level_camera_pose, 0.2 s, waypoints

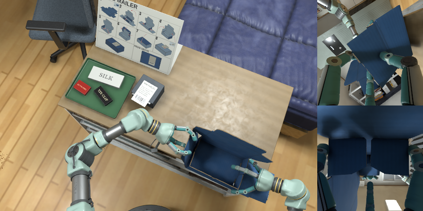R 335 1248 144, -84 40 37, -54 -45 -71, 142, tips 0 -96 138, 78 46 141, -53 31 148. L 123 1155 238, 87 28 -40, -25 96 12, 51, tips 0 33 146, 29 -17 147, -29 -17 147. Base. Camera 2052, 0 94 34, 100 0 0
R584812286416540537446455429142t500500500i500500500m500500500 L531789309587528460475596512051t500500500i500500500m500500500 B500500500

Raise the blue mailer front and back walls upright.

R583812286416540537447454429138t499505503i497496502m495503499 L531789309587528460475596512052t500501500
